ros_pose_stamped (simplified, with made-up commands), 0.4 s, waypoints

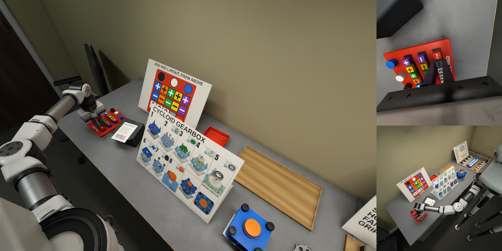R 516 591 49, 1 -1 -100, -100 0 -1, 16. Base. Camera 336 -153 727, 53 42 -74, 64 -77 2
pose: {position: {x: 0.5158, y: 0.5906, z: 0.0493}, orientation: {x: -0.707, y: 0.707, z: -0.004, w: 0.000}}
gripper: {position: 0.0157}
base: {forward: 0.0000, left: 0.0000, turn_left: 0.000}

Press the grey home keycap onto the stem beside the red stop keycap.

pose: {position: {x: 0.5165, y: 0.5901, z: 0.0455}, orientation: {x: -0.707, y: 0.708, z: -0.004, w: 0.000}}
gripper: {position: 0.0307}
base: {forward: 0.0000, left: -0.0002, turn_left: 0.000}
